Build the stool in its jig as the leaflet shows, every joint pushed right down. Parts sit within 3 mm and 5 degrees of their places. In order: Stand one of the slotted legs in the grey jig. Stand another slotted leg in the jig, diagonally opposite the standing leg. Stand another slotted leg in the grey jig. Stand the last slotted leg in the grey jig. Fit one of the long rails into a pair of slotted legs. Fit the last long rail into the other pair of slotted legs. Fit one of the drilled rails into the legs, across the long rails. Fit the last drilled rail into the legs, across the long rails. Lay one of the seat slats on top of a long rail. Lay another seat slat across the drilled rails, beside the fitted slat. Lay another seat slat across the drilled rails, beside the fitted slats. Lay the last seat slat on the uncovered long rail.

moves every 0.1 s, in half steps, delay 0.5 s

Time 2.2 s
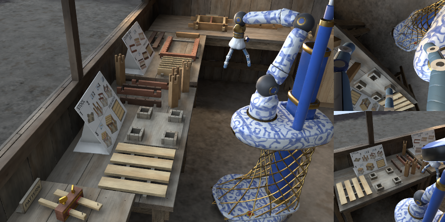C532 R609687685500600500520500402142t500418647i571541647m429541647e672614637

hold
R500494500
R500482500e500482500
R500466500e500464500
R500454500e500456500
R500450500e500458500
R500452500e500458500
R500458500e500458500
R500462500e500458500
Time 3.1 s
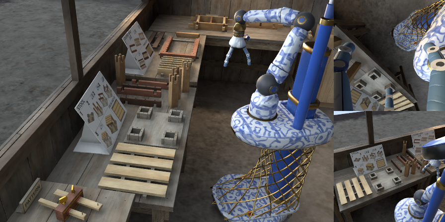C532 R609684685500600500520500402142t500418647i571541647m429541647e673613637

R500470500e498458501
R500484500e498474501
hold
hold
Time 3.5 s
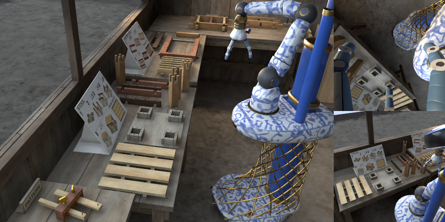C532 R609673685500600500520500402142t500418647i571541647m429541647e673603637

hold
hold
hold
R496494500502504499500
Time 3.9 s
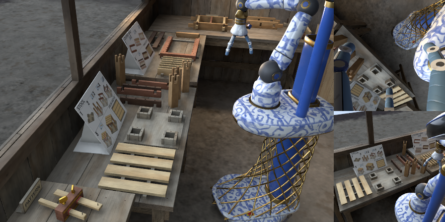C532 R609668685500600499520499402142t500418647i571541647m429541647e672595637

R487482502504512500500
R473466504512524501500e470480470
R455452504517538503500e448470452
R434446501520550504500e425466447
R413452500521558506500e404468449
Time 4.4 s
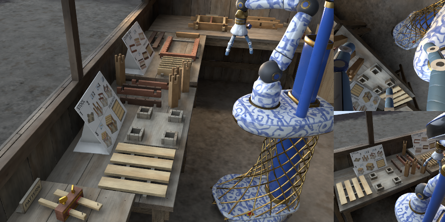C532 R609668686500600500520500402142t500418647i571541647m429541647e672596637

R394472498517562507500e385474460
R378498495511562508500e372486480
R369530497504562509500
R371558496496562511500e374510524
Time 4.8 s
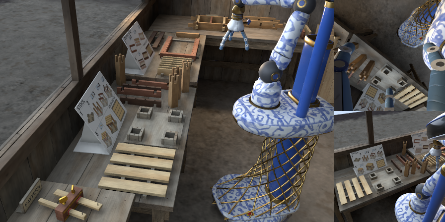C532 R602660687500600510497510401142t500418647i571541647m429541647e665591631

R382576495488558512500e388520539
R398584496484554512500e408528553
R417578494481546511500e430530554
R437564495483538511500e452526548
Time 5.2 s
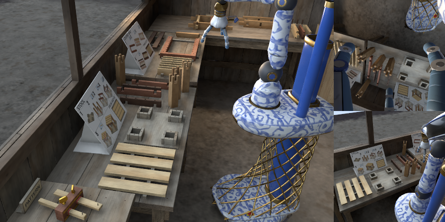C532 R577656686504598520451519415142t500418647i571541647m429541647e640586623

R460544495486526509500e473518535
R480522496492514506500e489508519
hold
R499498498
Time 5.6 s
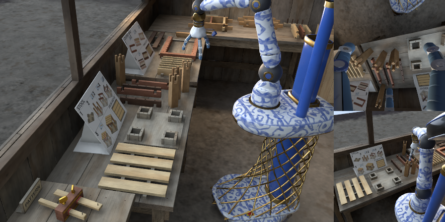C532 R552672685504600509418509443142t500418647i571541647m429541647e615590631

hold
hold
R492510506t500504500i497498500m503498500
R480524514t500509500i492495500m508495500
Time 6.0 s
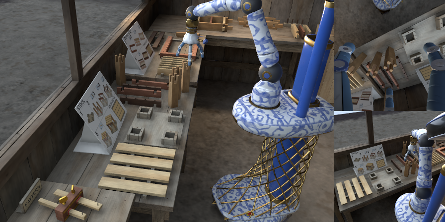C532 R544681685500600500409500458142t500418647i571541647m429541647e607595639

R467542523t500512500i490494500m510494500
R457554530t500510500i491495500m509495500
R450560535500500500500t500507500i491495500m509495500
R449564536t500505500i491495500m509495500
R450564535t500505500i491495500m509495500
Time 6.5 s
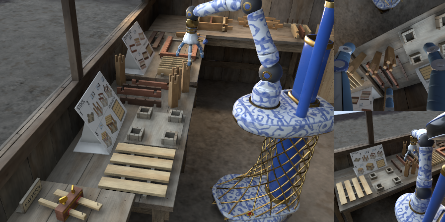C532 R544681685500600500409500458142t500419647i570540647m430540647e606595640

R457562530t500506500i491495500m509495500
R472550520t500507500i491495500m509495500
R486536511t500508500i491495500m509495500
R495518504t500508500i496498500m504498500
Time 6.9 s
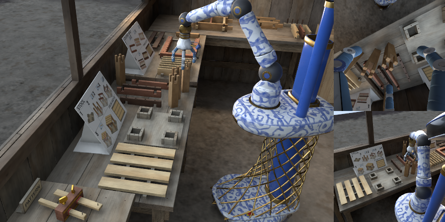C532 R535692691501600500409500458119t500432647i558533647m442533647e596603647

Rt500508500i496498500m504498500
Rt500508500
Rt500499500i494497499m506497499
Rt500510498i483490496m517490496
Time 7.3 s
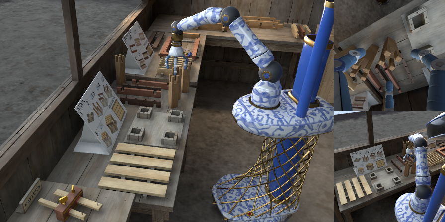C532 R526706698501600499409500458097t500440647i547527647m453527647e586614653

Rt500501500i499499500m501499500
Rt500502500i505502501m495502501
hold
hold
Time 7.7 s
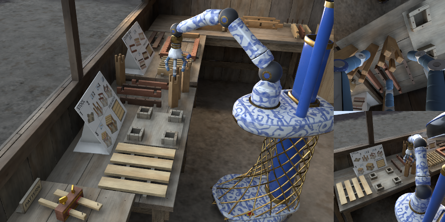C532 R525708698500600500409500458082t500450647i542524647m458524647e585615654

hold
hold
hold
hold
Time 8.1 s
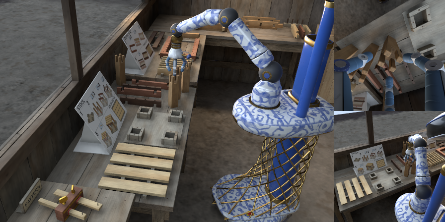C532 R525708698500600500409500458071t500453647i536521646m464521646e585615654

R500514500t500505500i495498500m505498500
R501530502
R499548503t500505500
R499562503t500504499i496497499m504497499
R499566503t500509498i490494497m511494497
R501562502t500503499i496498499m504498499
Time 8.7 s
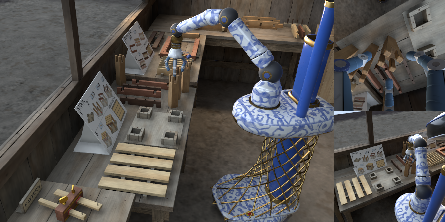C532 R525708698500600500409500458078t500453647i541523647m459523647e585615654

R502546499t500508499i491495498m509495498
R502530499t500499501i499500501m500500501
R502516499t500505500i493496499m507496499
Rt500497501i502502501m498502501
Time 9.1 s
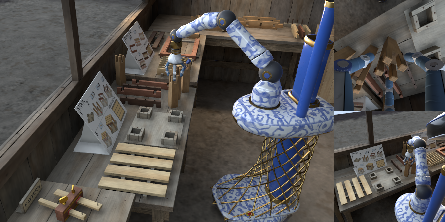C532 R525718699500600500409500458067t500458647i536521647m464521647e583619656

Ri503503501m498503501
Rt500501501i501502501m499502501
Rt500509500
Rt500501500i497498500m503498500
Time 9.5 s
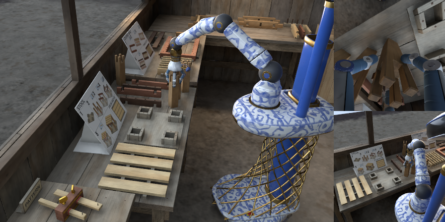C532 R525729699500600500409500458053t500466645i530517645m469517645e580624658

Rt500506498i489493497m512493497
Rt500504500i496498500m504498500
Rt500504500i501501500m499501500
Rt500501500i495499499m505499499
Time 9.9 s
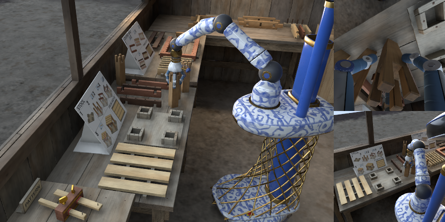C532 R525729699500600500409500458058t500464646i532519647m468519647e580624658

Rt500506497i485492495m515492495
Rt500513494i478488491m523487491
Rt500515494i477488490m524488490
Rt500514495i478490491
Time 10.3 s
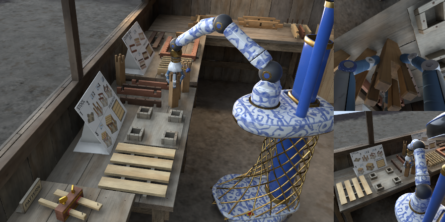C532 R525729699500600500409500458049t500471646i530515646m470516647e580624658

Rt500513495
Ri477492491
Rm524490490
hold
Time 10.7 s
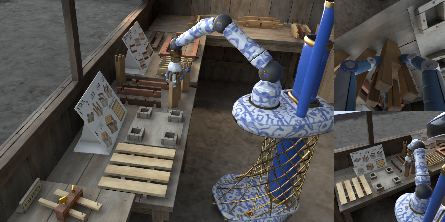C532 R525729699500600500409500458046t500473645i529514646m470515646e580624658

R500496500
R499478498
R499458494
R499442474500504500500
R497432453500510500500
R496440424500514500500t500511496i476493491m525491490
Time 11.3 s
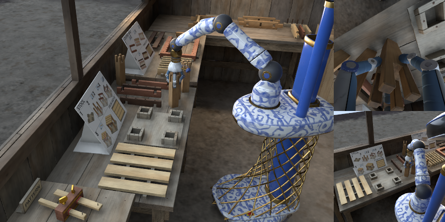C532 R525729699500600500409500458044t500475645i529514646m470515646e580624658

R496458404500518500500
R494474396500520500500
R495484393498520501500
R497488393498520501500
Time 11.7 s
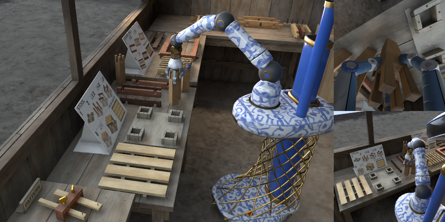C532 R525722697500600500409500459044t500475645i529514646m470515646e582619655

R496488391497520499500
R494488392497520499500
R495490393500518500500
R495488393500518500500
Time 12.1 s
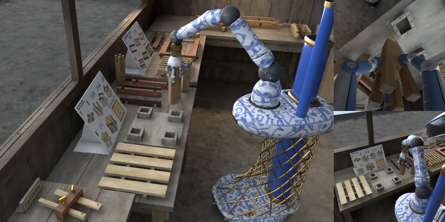C532 R523712677499600501404500471044t500475645i528514646m470515646e585609643

R495488393498520501500t500510496i475493491m525491490
R495488393498520501500
R497490393498520501500
R494494392498520501500
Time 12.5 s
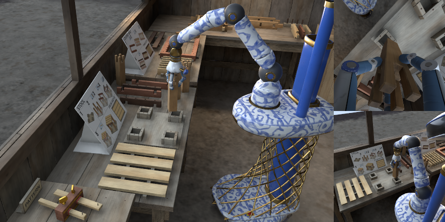C532 R522710653499600500401499487044t500475645i528514646m470515646e587604631

R494498396498520501500
R496514413498516501500
R498528436500512500500
R499532467t500509497i474493490m526492490
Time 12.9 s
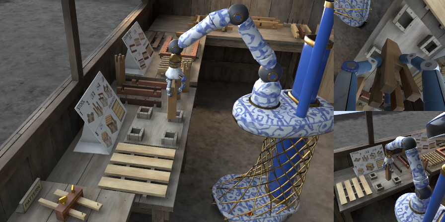C532 R521708629499600500400499502044t500475645i528514646m470515646e589601619

R500528491
R500516500498500501500
hold
hold
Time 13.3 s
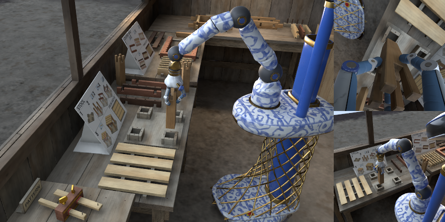C532 R519709607498600500401498516044t500475645i528514646m470515646e588602610

R501498502m526492490
hold
Ri474494490
R501500502
